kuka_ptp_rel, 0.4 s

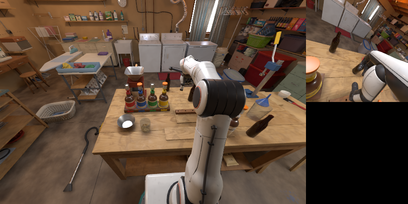R joints 9 22 82 -33 49 21, 758 -149 252, 1 -1 -100, 85 -53 2, 30, tips 22 31 157, 23 102 158, 9 62 105, -14 57 93, -30 55 83. Torso joints 573. Base. Camera 26 151 748, 75 -4 -66, -5 -100 0

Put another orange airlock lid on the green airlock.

PTP_REL {A1 6.92, A2 3.17, A3 0.42, A4 -1.79, A5 -3.02, A6 5.14}
GRIP(29.7)
SET_little({little_x -0.7, little_y 0.7, little_z 1.9})
